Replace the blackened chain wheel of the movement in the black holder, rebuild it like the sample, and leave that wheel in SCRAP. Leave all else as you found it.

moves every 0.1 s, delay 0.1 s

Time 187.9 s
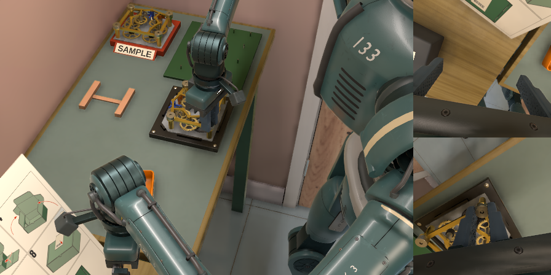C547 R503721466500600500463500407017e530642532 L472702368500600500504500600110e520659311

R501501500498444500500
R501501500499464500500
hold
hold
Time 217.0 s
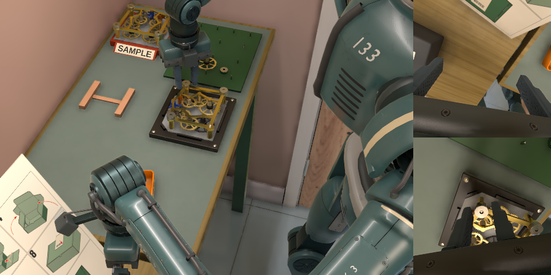C547 R490721501500600501595500531028e547639543 L472702368500600500504500600110e520659311

hold
hold
R500501500500495500500
R500500500499475500500
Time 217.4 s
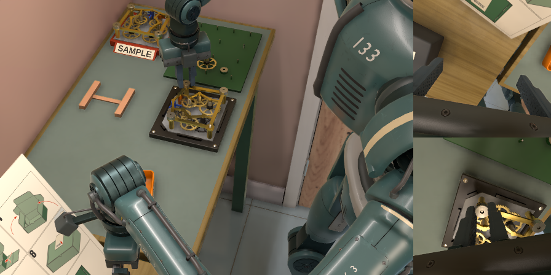C547 R490721501500600500595500530018e547640543 L472702368500600500504500600110e520659311

R500500500499454500500
R500501500499443500500e498495500
R500501500498441500500
R500501500498441500500
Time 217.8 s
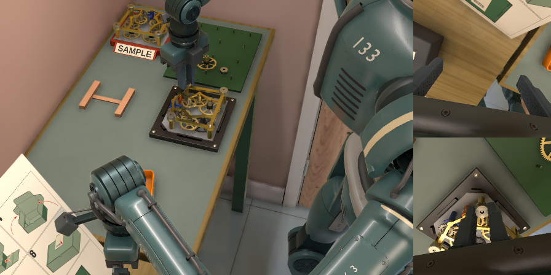C547 R490721501500600501555500584017e547638543 L472702368500600500504500600110e520659311

R500501500498441501500
R500501500498440501500
R500501500498441500500e499497500
R500501500498441500500
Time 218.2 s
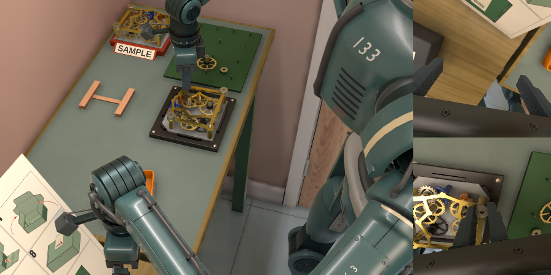C547 R490721501499600500470500595017e547638543 L472702368500600500504500600110e520659311

R500500500498441500500
R500501499498441500500
R500501499498440500500e497497499
R501501499498440500500
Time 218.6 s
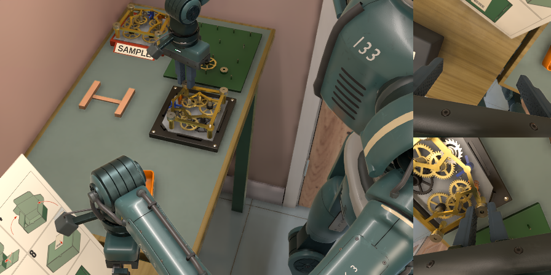C547 R490721501500600500408500538017e546637543 L472702368500600500504500600110e520659311

R501501499498441500500
R501501499498441500500
R501501499498441500500e499497500
R501501499498440500500
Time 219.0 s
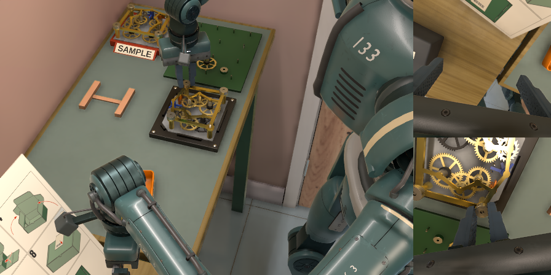C547 R490721501500600500407500463017e546637543 L472702368500600500504500600110e520659311

R501501500498441500500
R501501500498441500500
R501501500498440500500e499497500
R501501500498440500500
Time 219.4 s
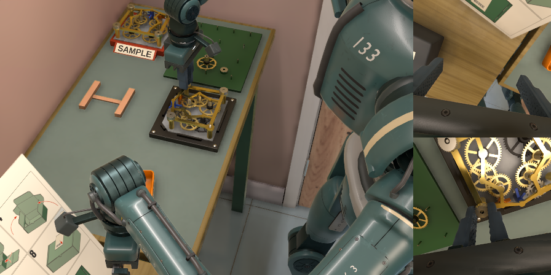C547 R490721501500600500479500402017e545635543 L472702368500600500504500600110e520659311

R501501500498445500500
R501501500499465500500
hold
hold
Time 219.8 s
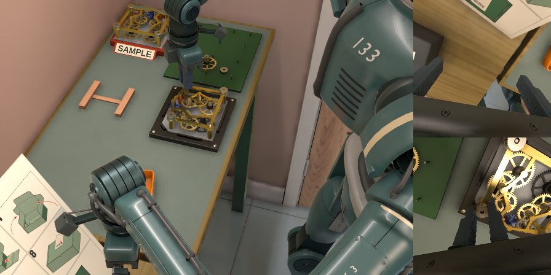C547 R490721501500600501542501409017e545635543 L472702368500600500504500600110e520659311

hold
R501501500499500500511
hold
hold
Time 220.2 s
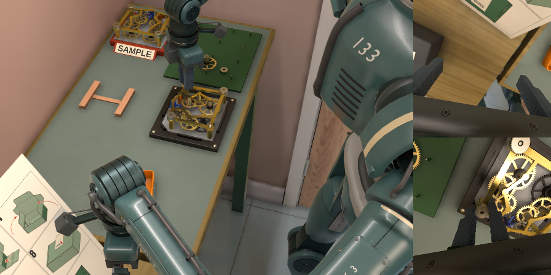C547 R490721501500600500543500410028e545635543 L472702368500600500504500600110e520659311

hold
R499499500500513500500
R500499500501536500500e498498499
R500500500502552499500
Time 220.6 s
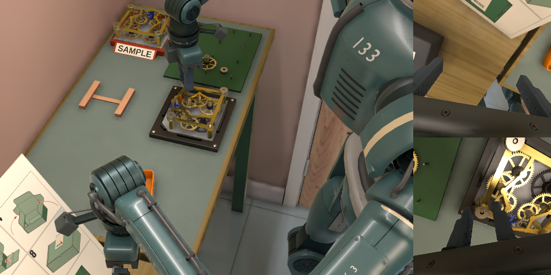C547 R490721501500600500520500402028e545635543 L472702368500600500504500600110e520659311

R500500499501556499500
R500500500501556500500
R500500501502557500500
R500500500502557499500
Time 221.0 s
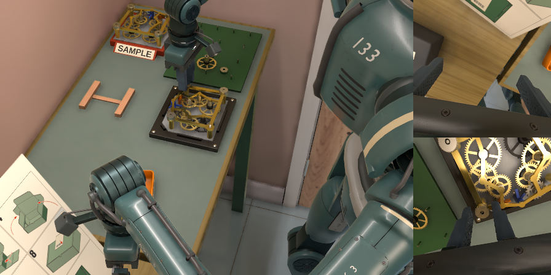C547 R490721501500600500441500420028e546636543 L472702368500600500504500600110e520659311

R500500500501557499500e500500500
R500500500501557500500
R500500500502557500500
R500500500502557499500
